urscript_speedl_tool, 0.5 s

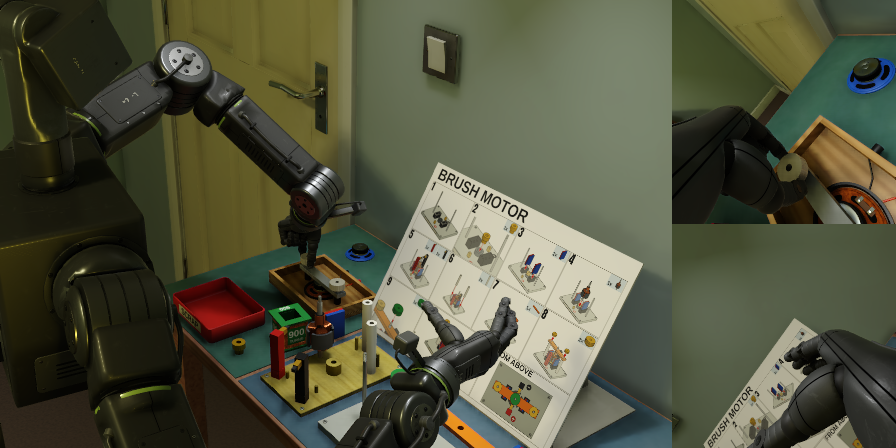R 167 634 1019, -2 -16 99, 100 -1 1, 81, tips 13 -10 103, 18 89 104, 3 90 105, -11 90 102, -24 88 86. L -52 829 1500, 0 100 0, 36 0 -93, 11, tips 14 -23 104, 12 -55 105, 5 -38 53, -8 -35 47, -18 -35 43. Base. Camera 884, 0 45 89, 100 0 0

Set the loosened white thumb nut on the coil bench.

speedl(in_tool([0.000, 0.000, 0.000, 0.00, 0.00, 0.00]), a=5) # right
rq_move(0) # right
set_thumb([0.000, 0.000, 0.000]) # right
set_index([0.000, 0.000, 0.000]) # right
set_middle([0.000, 0.000, 0.000]) # right
set_ring([0.000, 0.000, 0.000]) # right
set_little([0.000, 0.000, 0.000]) # right
speedl(in_tool([-0.001, 0.000, -0.012, 0.00, 0.00, 0.00]), a=5) # left
rq_move(255) # left
set_thumb([-0.003, 0.021, 0.007]) # left
set_index([-0.004, -0.021, 0.009]) # left
set_middle([0.000, 0.000, 0.000]) # left
set_ring([0.000, 0.000, 0.000]) # left
set_little([0.000, 0.000, 0.000]) # left
set_base([0.000, 0.000, 0.000])
